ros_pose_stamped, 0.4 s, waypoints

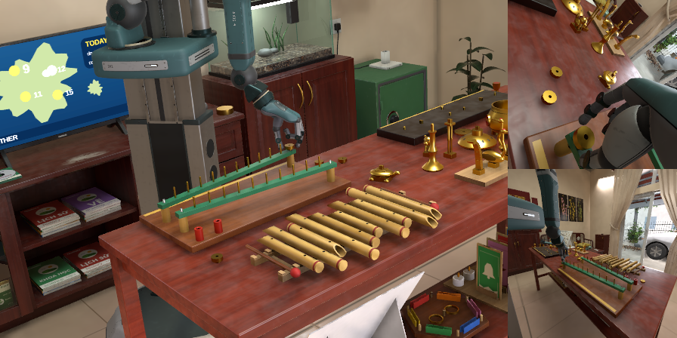R 40 452 871, 0 0 -100, -1 100 0, 16, tips 3 25 124, 28 67 126, 7 44 73. Base. Camera 1891 1069 1551, -87 -34 -36, -33 94 -10
pose: {position: {x: 0.0404, y: 0.4524, z: 0.8711}, orientation: {x: -0.005, y: 1.000, z: -0.001, w: 0.000}}
gripper: {position: 0.0155}
thumb: {thumb_x: 0.0026, thumb_y: 0.0248, thumb_z: 0.1243}
index: {index_x: 0.0279, index_y: 0.0667, index_z: 0.1258}
middle: {middle_x: 0.0068, middle_y: 0.0439, middle_z: 0.0734}
base: {forward: 0.0000, left: 0.0000, turn_left: 0.000}

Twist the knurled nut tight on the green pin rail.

pose: {position: {x: 0.0405, y: 0.4524, z: 0.8713}, orientation: {x: -0.005, y: 1.000, z: -0.001, w: 0.000}}
gripper: {position: 0.0000}
thumb: {thumb_x: 0.0078, thumb_y: 0.0408, thumb_z: 0.1239}
index: {index_x: 0.0256, index_y: 0.0502, index_z: 0.1226}
middle: {middle_x: 0.0068, middle_y: 0.0439, middle_z: 0.0730}
